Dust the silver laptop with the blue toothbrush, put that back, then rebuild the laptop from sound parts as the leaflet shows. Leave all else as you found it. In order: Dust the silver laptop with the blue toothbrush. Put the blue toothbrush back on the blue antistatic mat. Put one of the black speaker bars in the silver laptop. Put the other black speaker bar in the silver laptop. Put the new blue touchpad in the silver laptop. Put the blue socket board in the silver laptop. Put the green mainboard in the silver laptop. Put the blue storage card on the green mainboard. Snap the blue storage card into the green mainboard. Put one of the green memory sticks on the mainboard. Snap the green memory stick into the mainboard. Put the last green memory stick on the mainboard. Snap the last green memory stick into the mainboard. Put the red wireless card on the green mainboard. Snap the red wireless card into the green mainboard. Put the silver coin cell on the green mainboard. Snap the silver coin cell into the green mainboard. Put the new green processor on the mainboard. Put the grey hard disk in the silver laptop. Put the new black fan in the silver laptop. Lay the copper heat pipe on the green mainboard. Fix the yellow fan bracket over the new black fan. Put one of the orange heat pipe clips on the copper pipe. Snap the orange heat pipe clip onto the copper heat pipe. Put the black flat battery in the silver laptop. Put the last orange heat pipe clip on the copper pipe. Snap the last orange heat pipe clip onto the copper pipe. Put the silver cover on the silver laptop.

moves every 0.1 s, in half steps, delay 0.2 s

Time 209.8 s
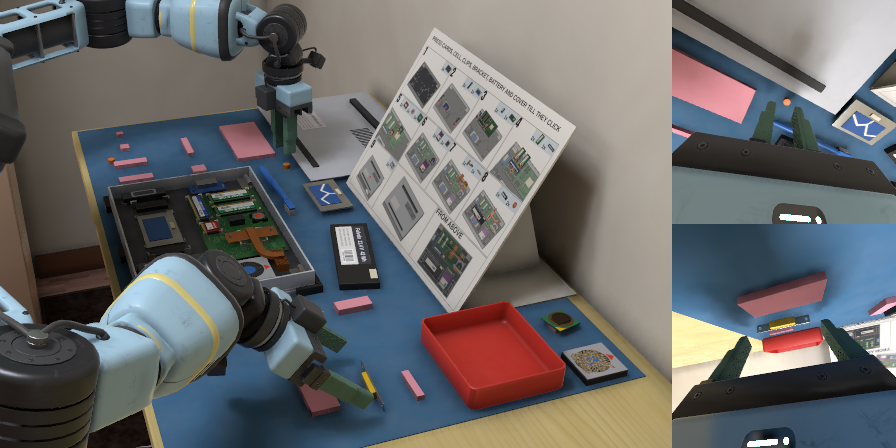C530 R506678463571567521472500596098e442618383 L478675615500600500558500418024e401618627

R520518502502500490500
R527524506502500490500
R525520505
R515512505500500498496
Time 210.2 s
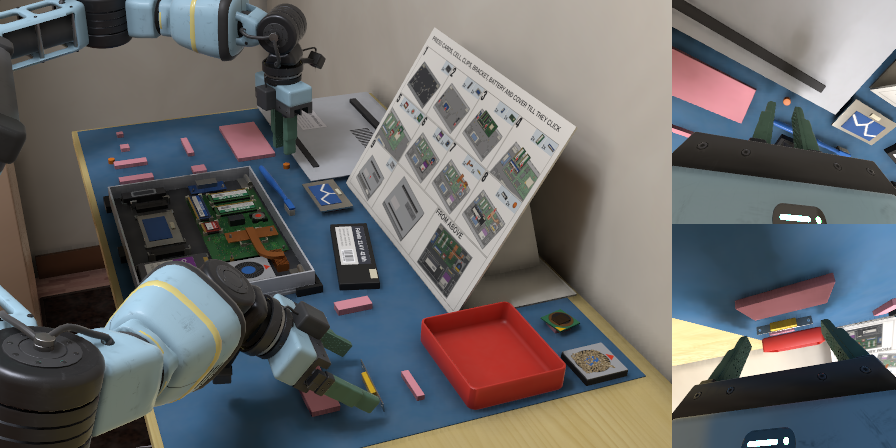C530 R510680463575563521472501596098e444620384 L478675615500600500558500418024e401618627

hold
R502502500500500500496
hold
R500500500500500500496
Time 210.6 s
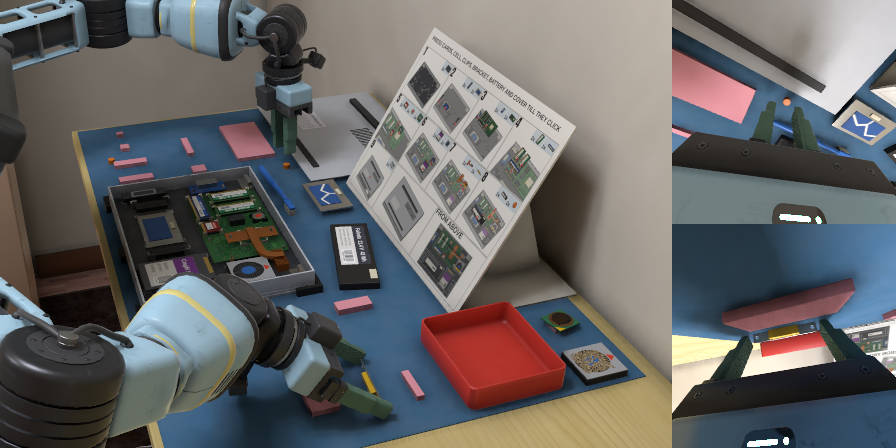C530 R512683464576561521472501596090e446621386 L478675615500600500558500418024e401618627

hold
R500500498500500500496
hold
R500498500500500500496
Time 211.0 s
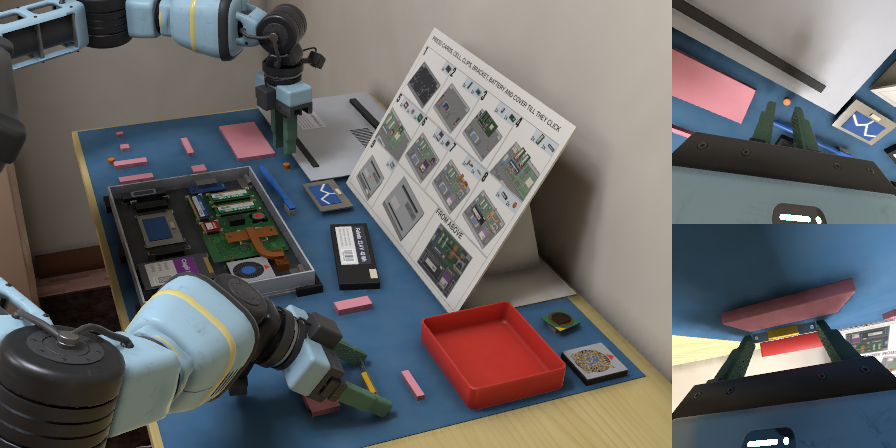C530 R513683464576561521472501596087e446621386 L478675615500600500558500418024e401618627

R500490500500500502500
R500482500499500506505
R500488500494500517500
R502500500490500530500
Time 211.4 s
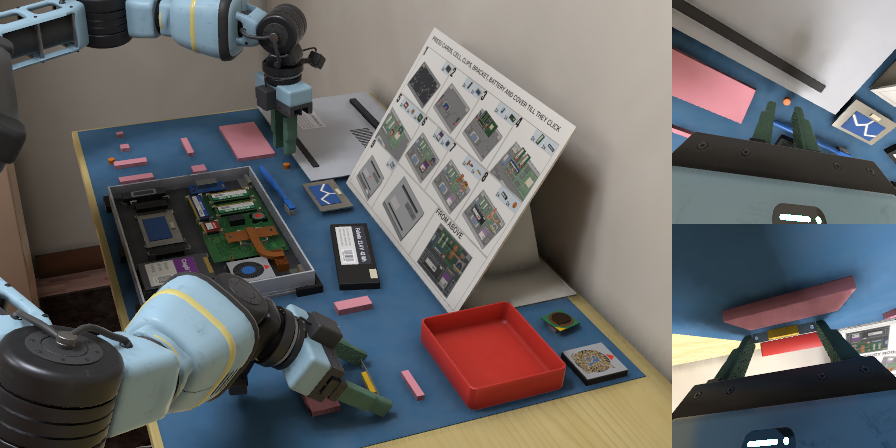C530 R513682464575562521472501596086e445620385 L478675615500600500558500418024e401618627

R502506500487500542500
R500506500485500550500e530478533
R498506500482500556500
R496510501481500559500
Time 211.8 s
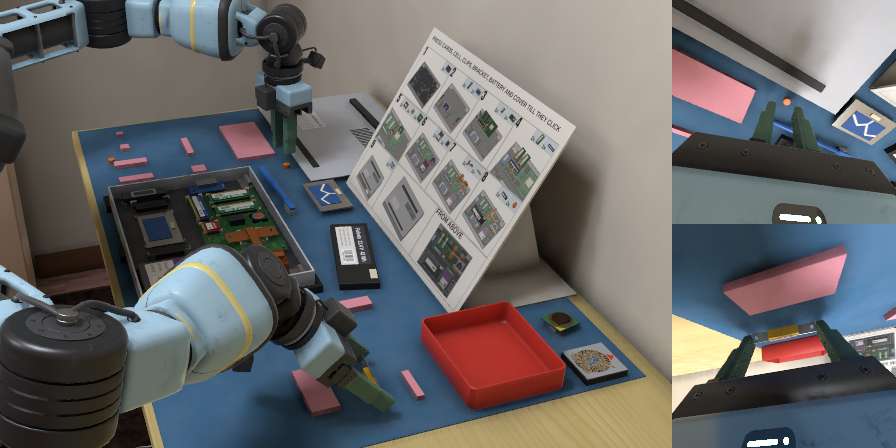C530 R513681464562577517472501596086e448616388 L478675615500600500558500418024e401618627

R498506502483500562500
R496504501483500564500
R494502501483500562500
R495498503484500558500
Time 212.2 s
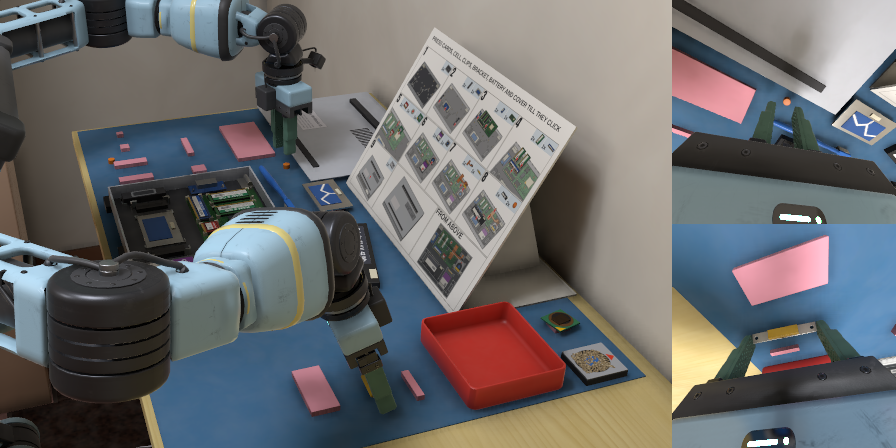C530 R513682463519598505472501596086e459611403 L478675615500600500558500418024e401618627

R496500501487500544500
R498504502490500530500
R498510500494500517500
R500516500
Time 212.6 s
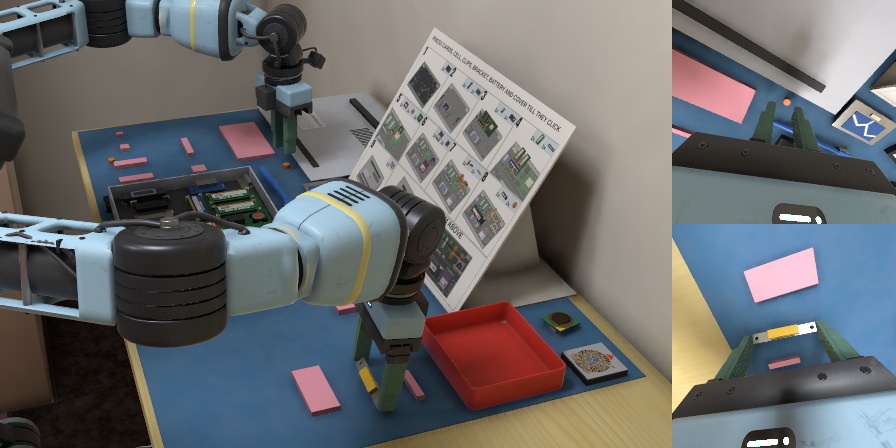C530 R512682464481598495472500596086e467613419 L478675615500600500558500418024e401618627

R500514498
hold
hold
R500508498500500500512
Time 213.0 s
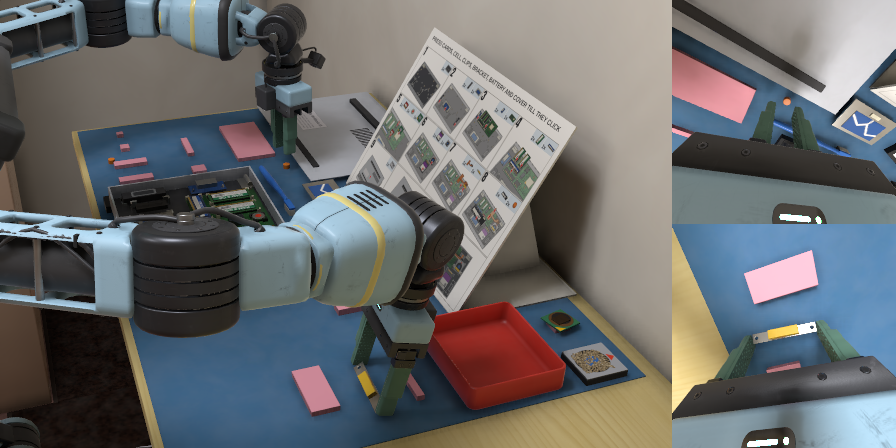C530 R512684464476597493472500596086e467614420 L477675615500600500558500418024e401618627

hold
R500508498
hold
hold
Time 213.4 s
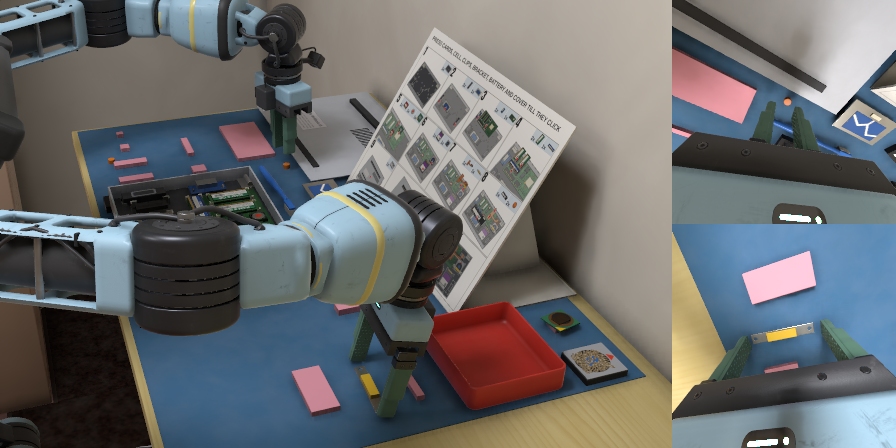C530 R512684464476597493471500596098e467614421 L477675615500600500558500418024e401618627

R501498496
R501484494500500500495
R501468496502492498500
R500462500505480497488
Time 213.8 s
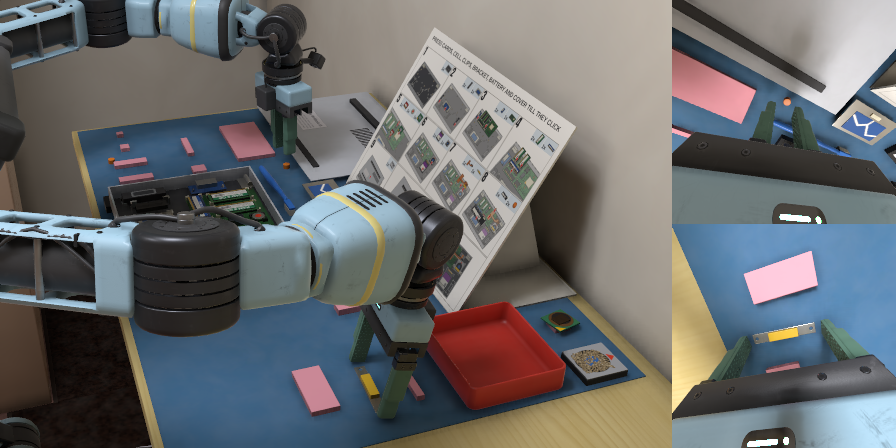C530 R512683464476597493472500596092e467613420 L478675615500600500558500418024e401618627

R500472500507460497500
R500488500509444496486
R500496498511430494500
R498498498512424492485e492496480
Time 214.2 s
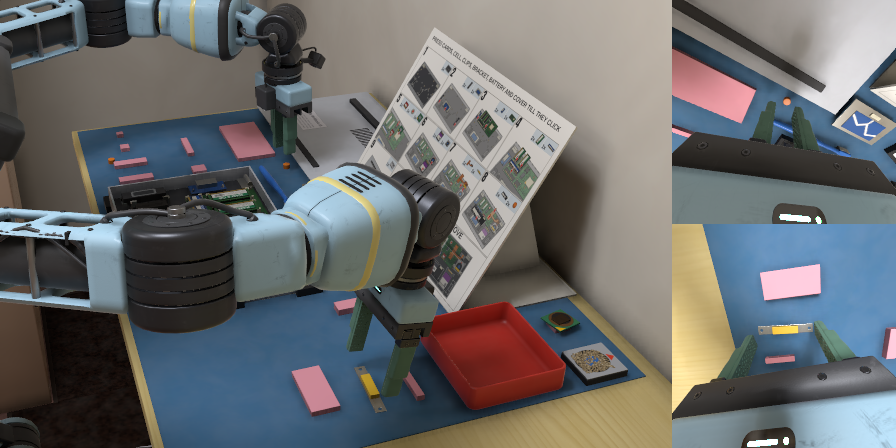C530 R512677464481598491447497585067e466611418 L478675615500600500558500418024e401618627

R498498500512420492500
R498498500512420492485
R500498502513418495500
R498498502513418495489e487496475
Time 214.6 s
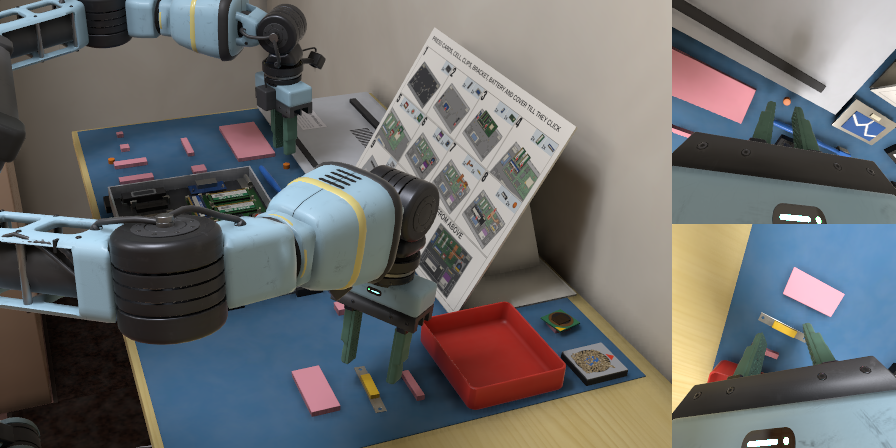C530 R512677464490599492412495548045e465611415 L478675615500600500558500418024e401618627

R498498502511426494500
R498498502509438494496
R500498502507452495500
R500500500505468497500
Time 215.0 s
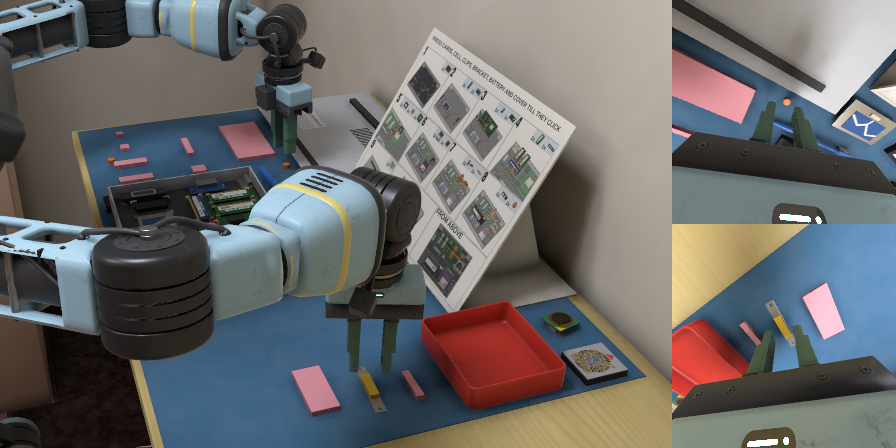C530 R511676464499600498401498487023e462611408 L478675615500600500558500418024e401618627

R500500500502484498500
hold
hold
R502508500
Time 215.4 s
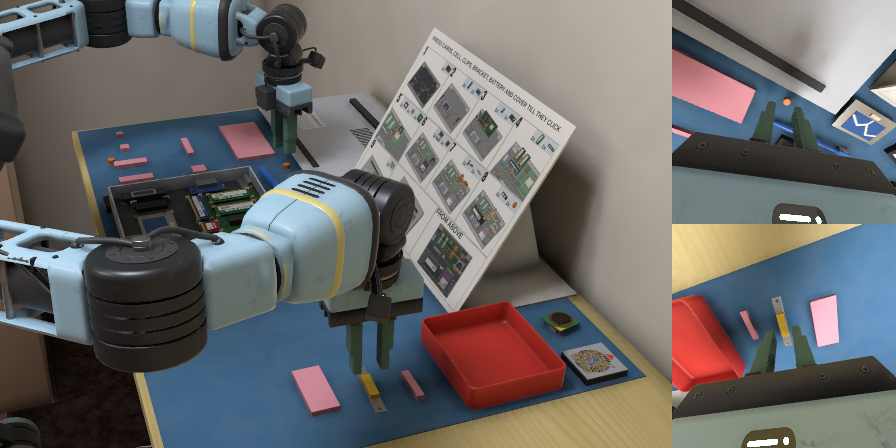C530 R511676464501600500404500472023e461612407 L478675615500600500558500418024e401618627

R502518500502498502500
R502530500
R502536500
R502530500
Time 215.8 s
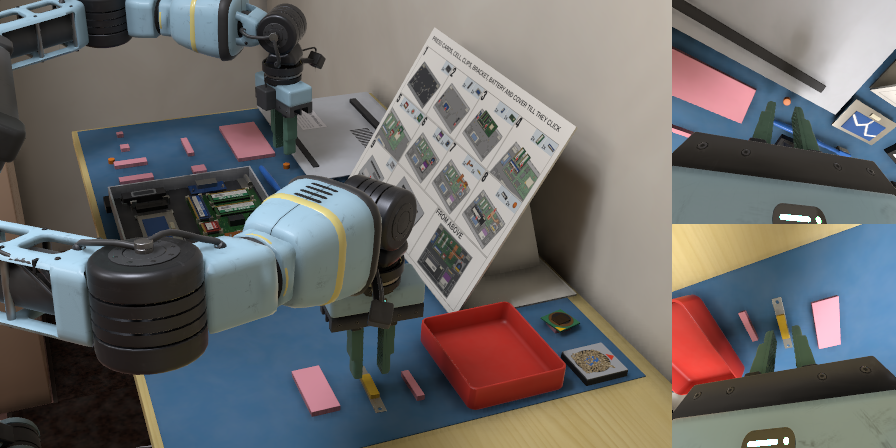C530 R511680464499600500404500471023e462613407 L478675615500600500558500418024e401618627

R500520500500500500477
hold
hold
hold
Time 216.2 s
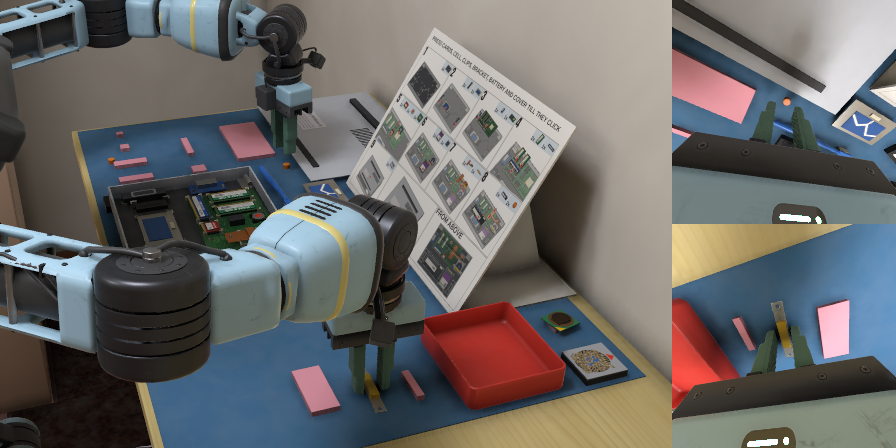C530 R512684464499600500404499471011e462615408 L478675615500600500558500418024e401618627

R500498500
R500488500
R500472500
R500448500
R498432502
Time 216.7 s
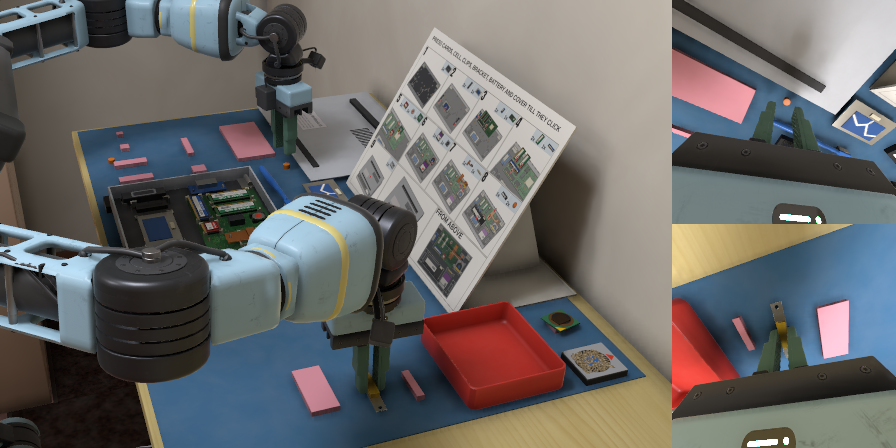C530 R512683464499600500404500471011e462614407 L478675615500600500558500418024e401618627

R489440512e497468504
R478458528e500474508
R458478553498498500500
R442494574
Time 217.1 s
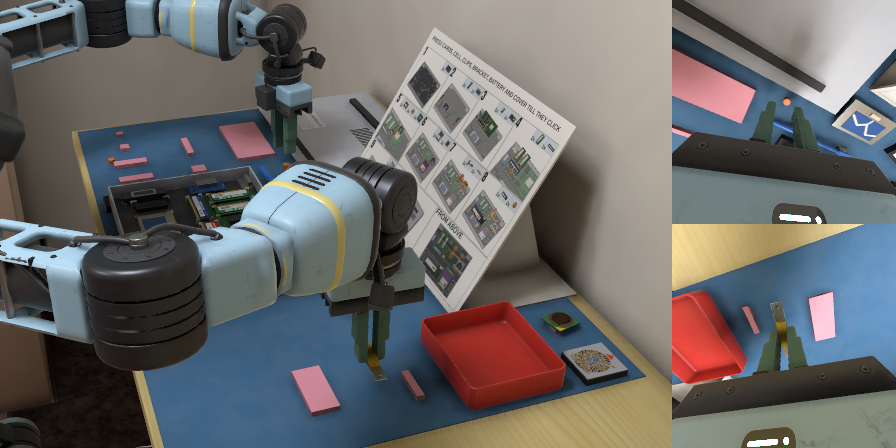C530 R510670466500600501404500471011e461609408 L478675615500600500558500418024e401618627

R428500591500496500500
R419500602e518486549
R414500607500496500500e521484564
R415500605e521486574
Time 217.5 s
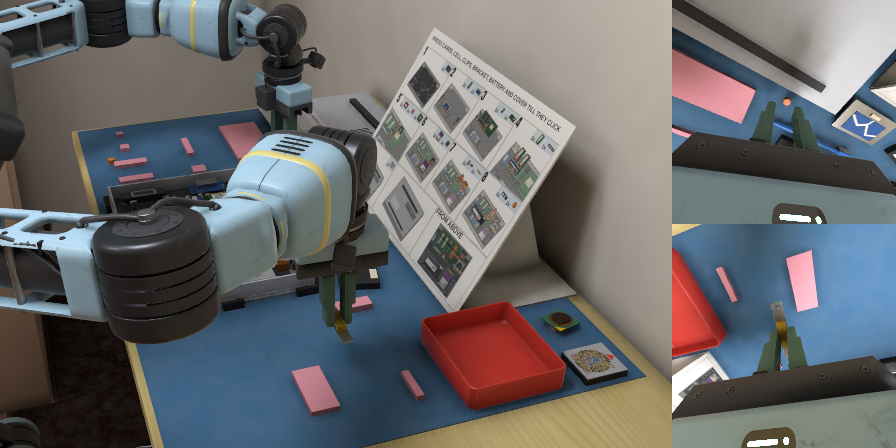C530 R500669480500600500405500470011e463607413 L478675615500600500558500418024e401618627

R415502605502498500500e520490582
R416500601502498500500e515488583
R424500590500496502500e511488584
R437502577
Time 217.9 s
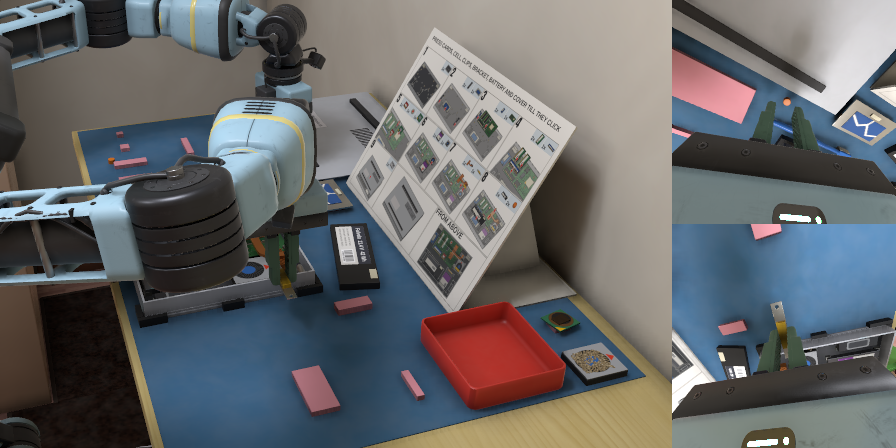C530 R479669505500600500405500468011e469604433 L478675615500600500558500418024e401618627

R458512555
R475520533502500500500
R489526514
R495528503
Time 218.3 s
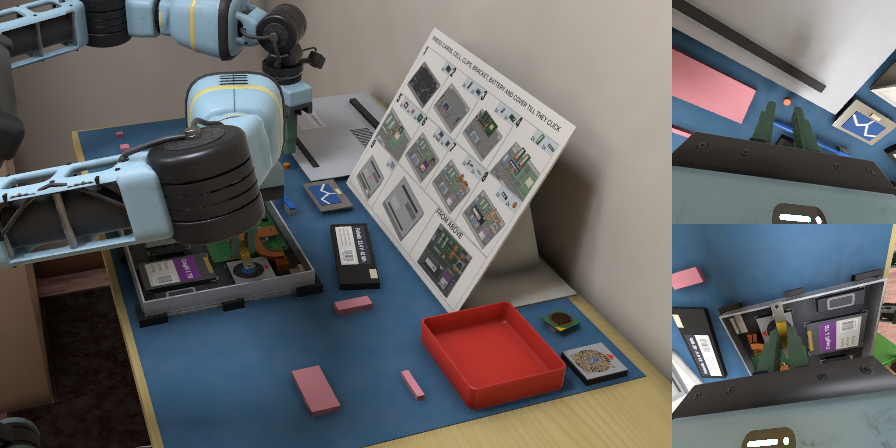C530 R468670519500600499406500466011e470603444 L478675615500600500558500418024e401618627

R500518500
hold
hold
R500500500
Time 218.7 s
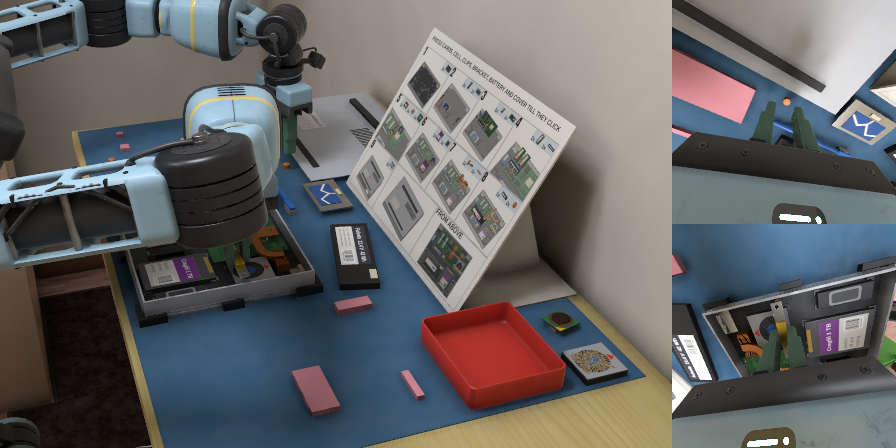C530 R467675521500600500406500466011e470606446 L478675615500600500558500418024e401618627

R500502500
R500510500
R500516500498500498500
R500518502
R500514502
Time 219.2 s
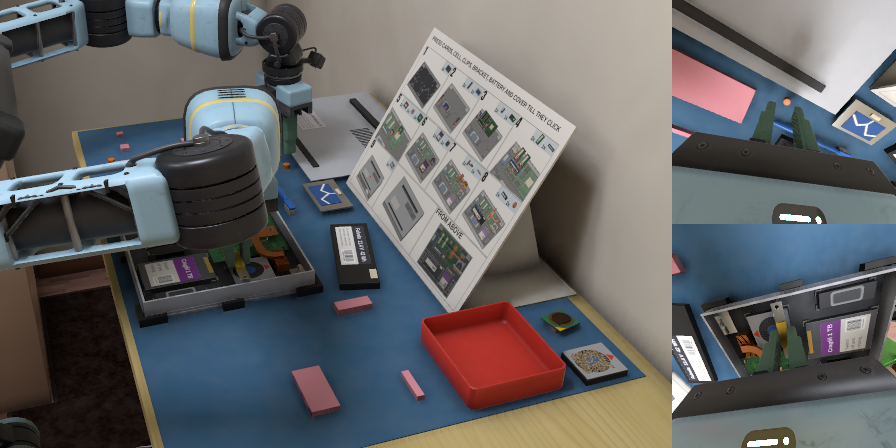C530 R467677521500600500406500466011e471607447 L478675615500600500558500418024e401618627

R500508500
hold
hold
hold
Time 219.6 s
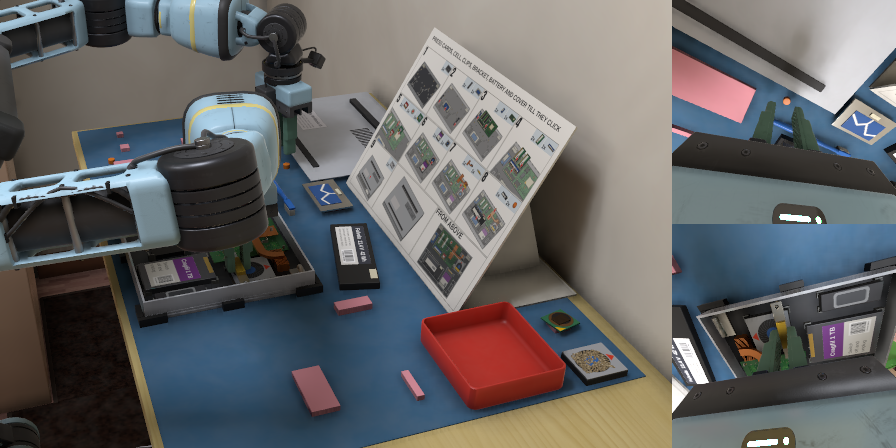C530 R467678521501600499406501466011e471607447 L478675615500600500558500418024e401618627

R500504502
R500508502
R500514502
R500520502
R500524500
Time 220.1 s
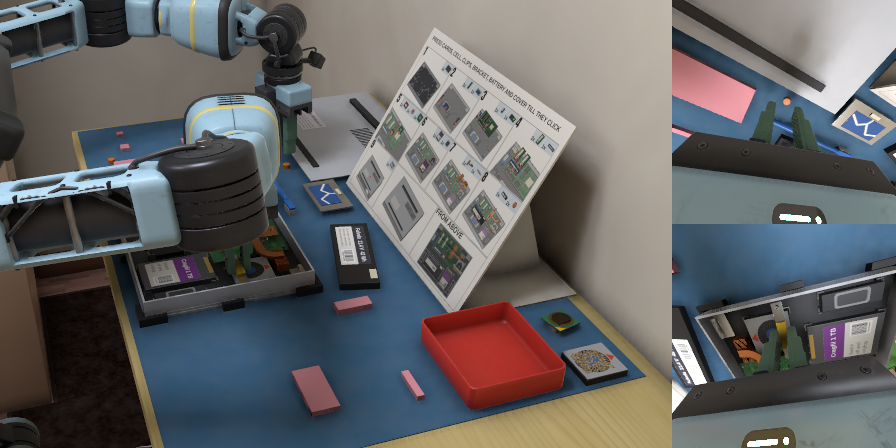C530 R467679521501600499406500466011e471608447 L478675615500600500558500418024e401618627

R500526502
R500526502
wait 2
L504504501500508500500
L504508499500516500500
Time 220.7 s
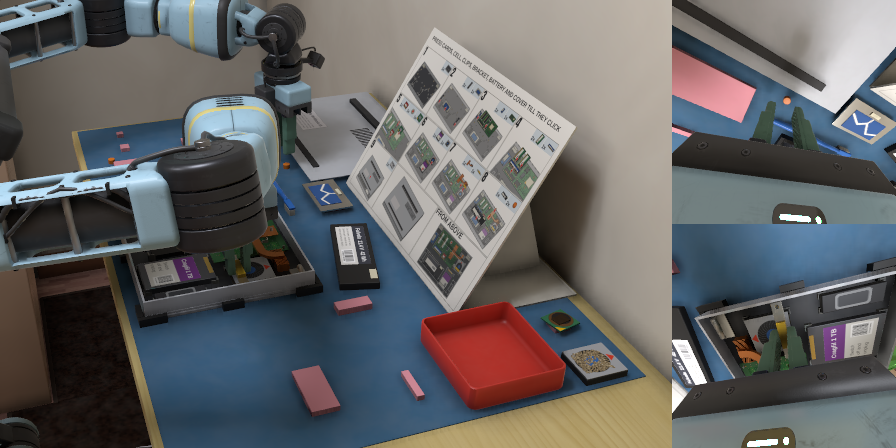C530 R467679521501600499406501466011e471608447 L477675615500600500558500418024e401618627

L506512499498526500500
L506516499498532500500
R500520502 L506524499500528500500
R500514502 L504530499500518500500
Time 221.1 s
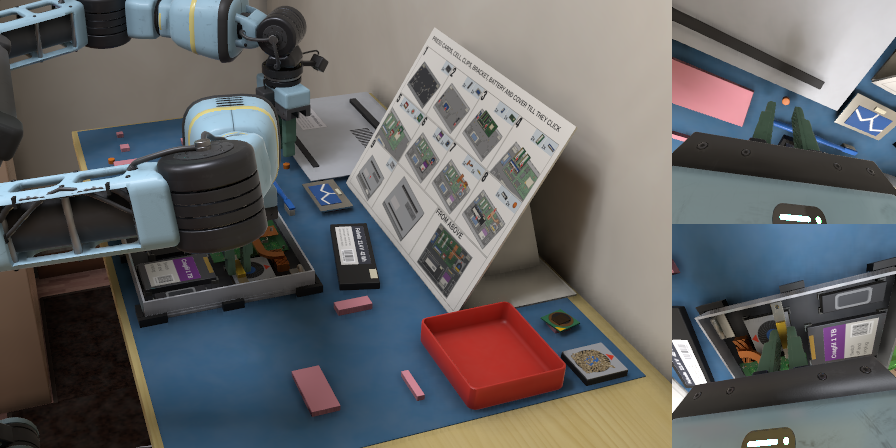C530 R467679521501600499406501466011e471608447 L478676615500600499548500412024e402619627

R500508502 L502530500500510500500
R500502502500498502510 L502522500500504500476
R500500502502498502506 L502512500
R500500502502500500500
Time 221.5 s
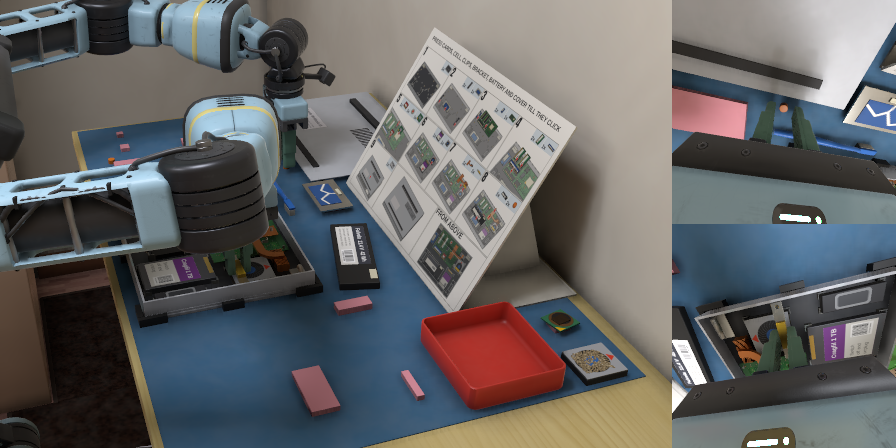C530 R467679521501600499406501466011e471608447 L478682614500600499534499406024e402622627

hold
R500498500 L500498500
R500488500 L500488500
R500476498 L500470500
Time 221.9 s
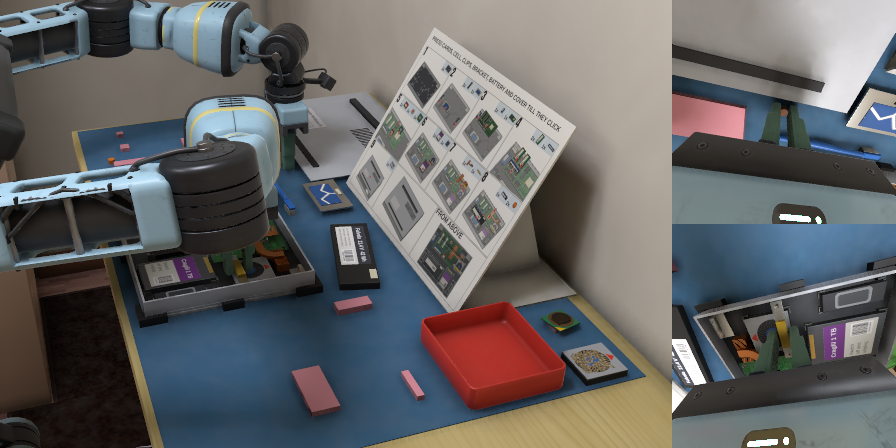C530 R467679521501600500406500466017e471608447 L479683614500600499534499406010e402622626

R502460492500500500503e495476493 L500446498
R502454482500500500509e493470482 L499430494
R507462457 L499440477
R514478431500500500512 L499462457
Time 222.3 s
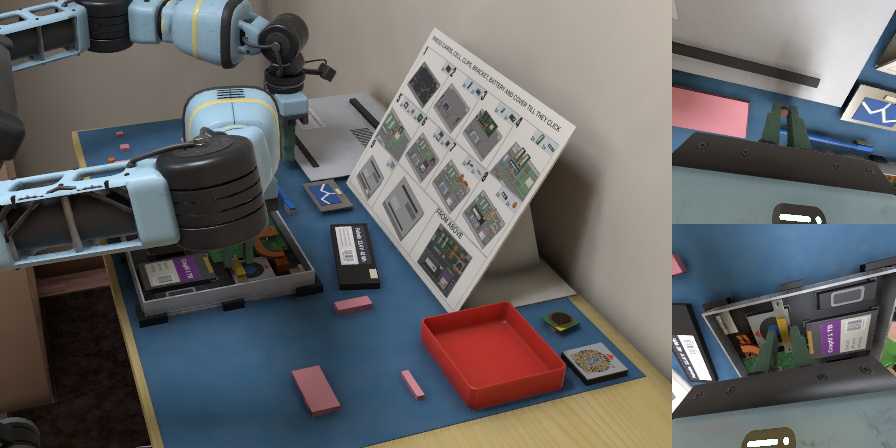C530 R467672520501600500406501466025e470603444 L479675614500600499534499406010e402617627

R520486404 L500482422
R524488385498500502511e477500385 L498494393
R526486377e466500378 L496500372
R523484378500500500508e457506383 L496500362
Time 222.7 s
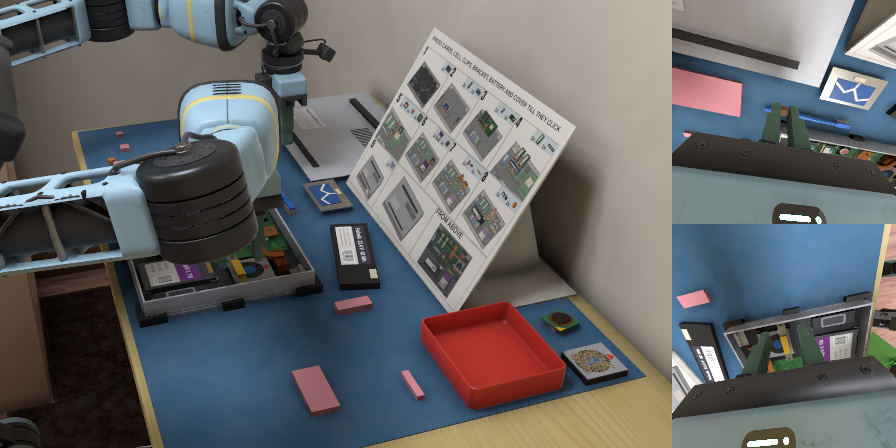C530 R469668507501600500406501466038e468603431 L478668605500600499534499406010e403615625

R520488394e457514401 L497500360
R516492413498500500503e461512422 L498500363
R513494439 L498500375
R508496463 L497502389
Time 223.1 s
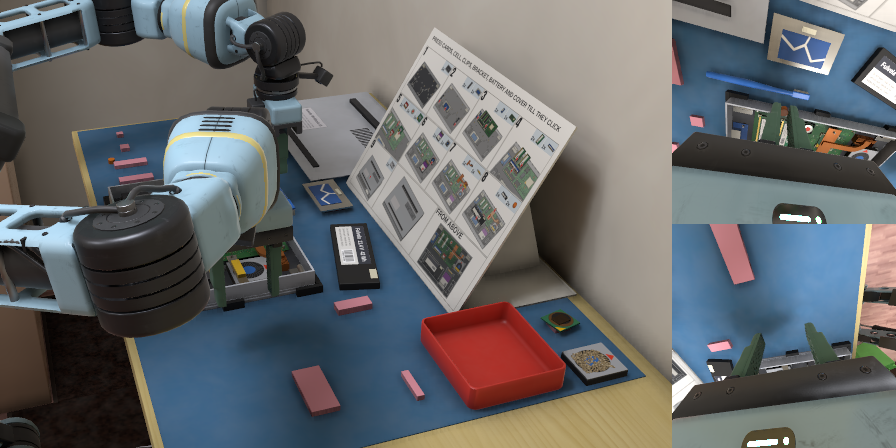C530 R474665480500600501406501466060e458605403 L477668573500600500534500406010e413614614

R503498484 L496506420
L499512449
L499520477
L499526494
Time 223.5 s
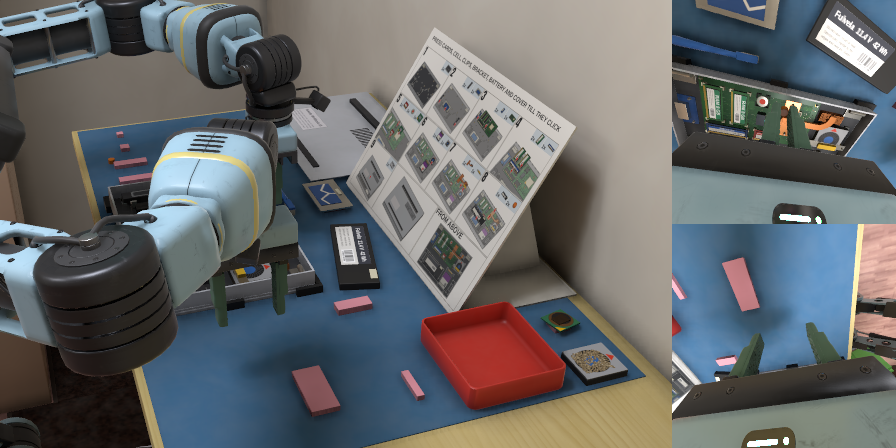C530 R475664473500600500406500466060e455606399 L476668552500600500534500406010e419615604

L500518498
hold
L500500500
hold
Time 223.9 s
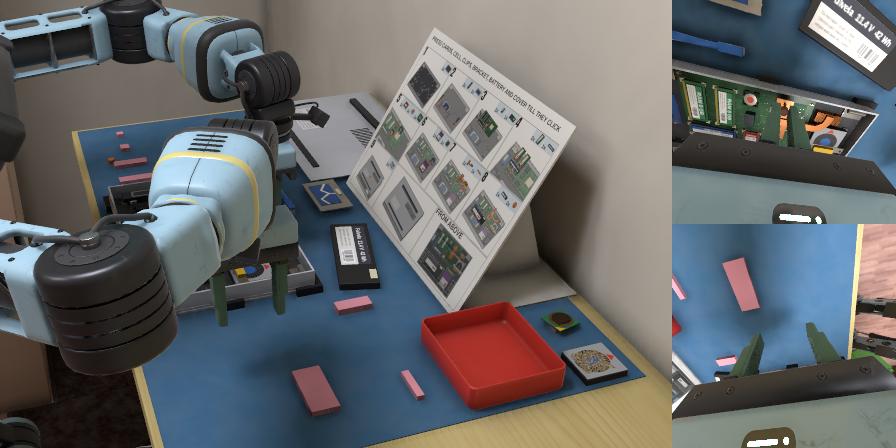C530 R475664473500600500406500466060e455606399 L476672550500600499534500406010e420616603

R500500500
L500506498
L498512498
L498516498
L500514500498500502500
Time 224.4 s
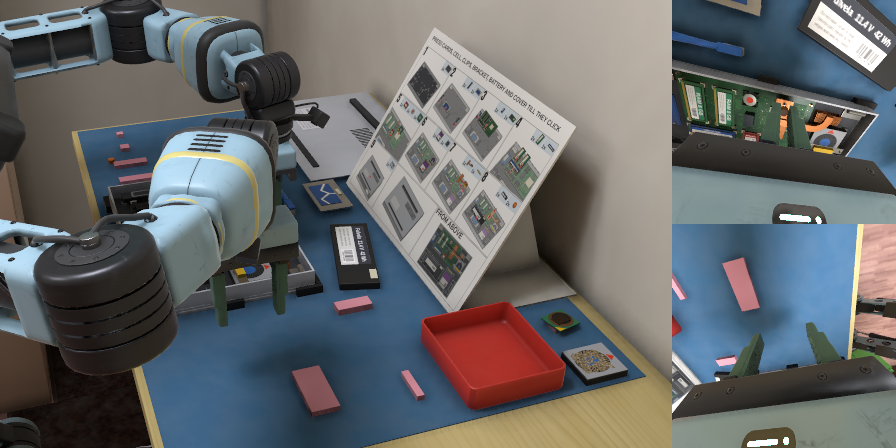C530 R475664473500600500406500466060e455606399 L476673550500600499534500406010e420617603

L500510500
L500506500
L498506498
L496506497
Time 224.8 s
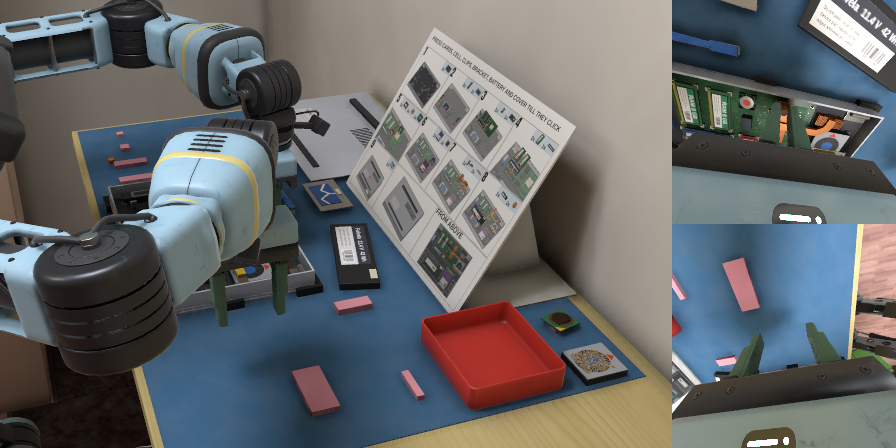C530 R475664473500600500406500466060e455606399 L476676550499600498534499406010e420618603

L498506500
hold
L498506500500500500500
hold
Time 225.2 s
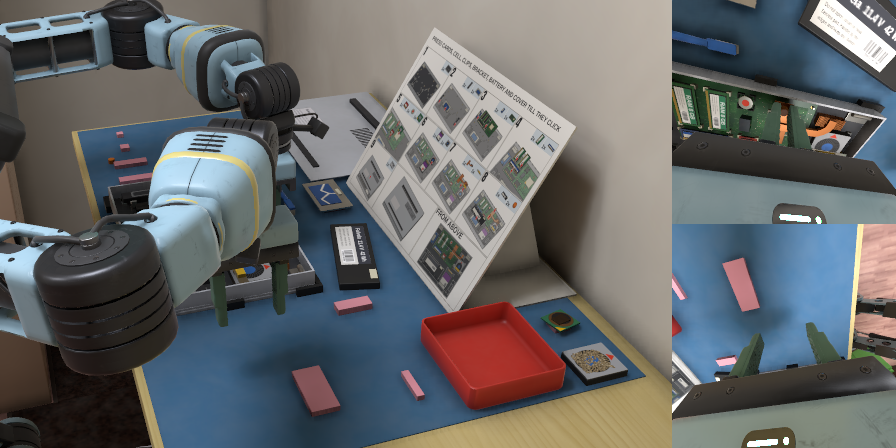C530 R475664473500600500406500466060e455606399 L476676549499600498534499406010e420619604

hold
hold
L498500500500500500510
L498500500500500500506
hold
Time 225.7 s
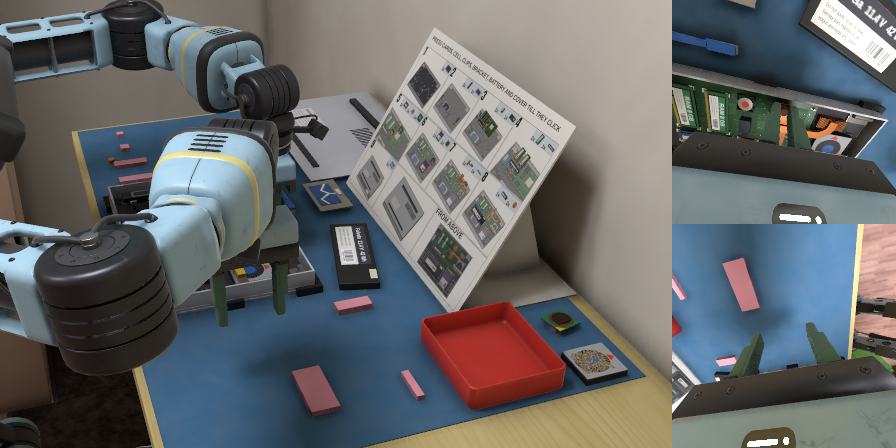C530 R476664473500600500406500466060e455606399 L476677549500600499534499406010e420619604

hold
L502496500
L500490500
L500486498
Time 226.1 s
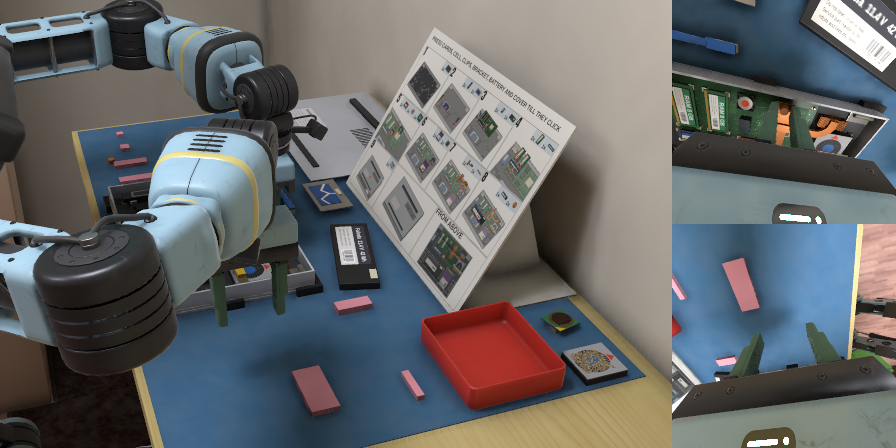C530 R475664473500600500406500466060e455606399 L475677549500600499534499406016e420619604

L502484500
L502488500
hold
hold
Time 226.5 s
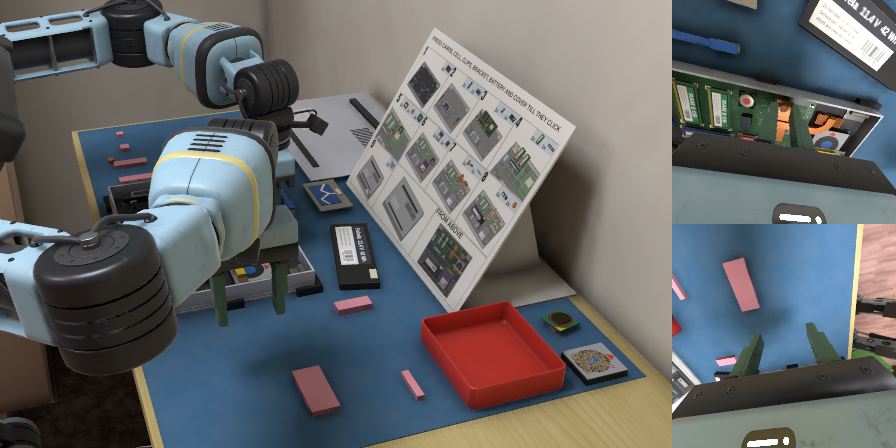C530 R475664473500600500406500466060e455606399 L475675549500600499534499406016e420618604

L500500500500500500483
hold
hold
hold
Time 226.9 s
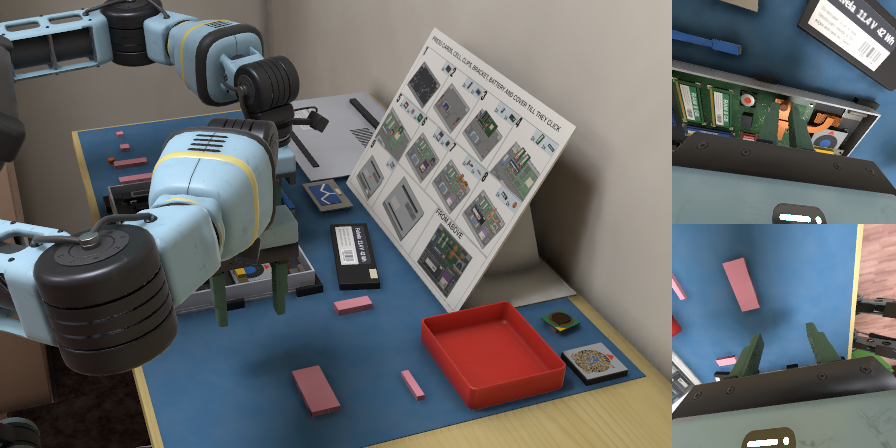C530 R475664473500600500406500466060e455606399 L476674549500600499535499406000e420617604

hold
L500508500
L500516500
L500520500
L500520500
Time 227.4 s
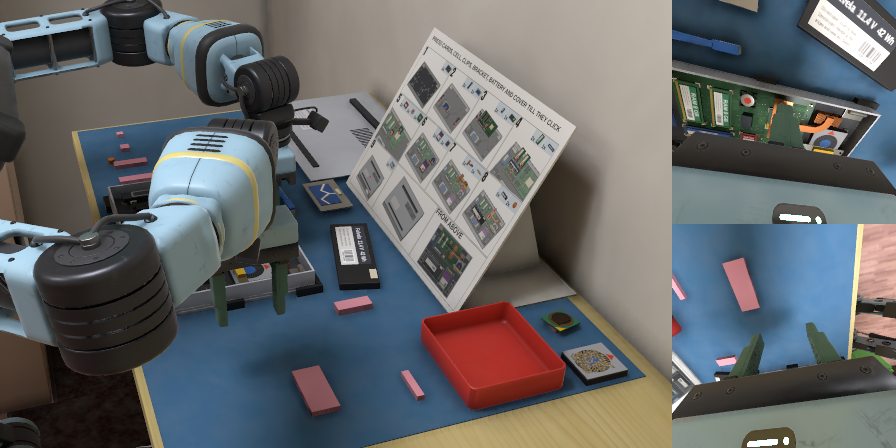C530 R475664473500600500406500466060e455606399 L476674549500600499535499406000e420618604

L500524500
L500528500
hold
hold
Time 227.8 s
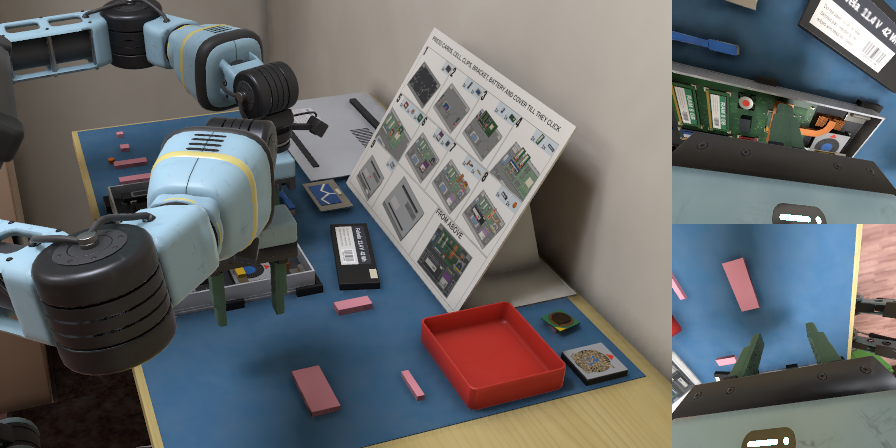C530 R475664473501600500406500466060e455606399 L476676549500600499535499406000e420619604

hold
R510502512500502502500 L500514500
R516502530500504502503 L498498500500500502510e503490496
R527506557502506500500 L495472503500502502506
R536506581502508500504 L490450510500504500500
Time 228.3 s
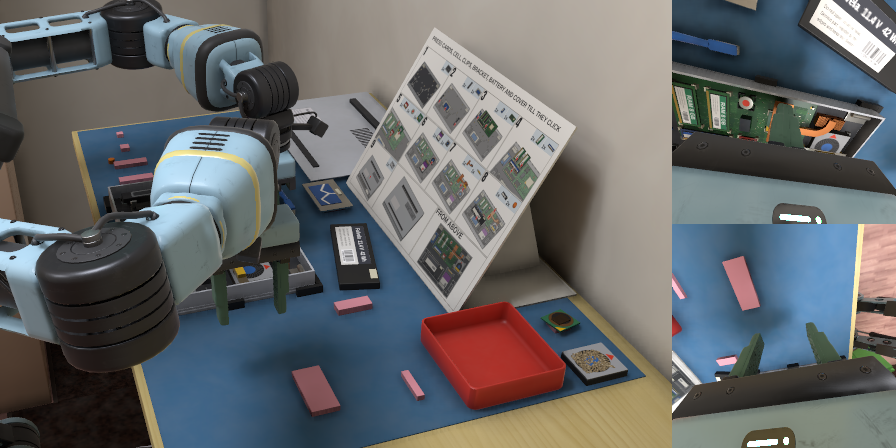C530 R477664475500600500406499467060e457605402 L476676549500600499535499406004e420618604

R546508604500512500500 L472456525500510500500
R554510622500514500506e545492626 L452478543500518500506
R559512629500514500500e536494632 L430494561500526500500
R559510629500514498503 L415498574500534500504
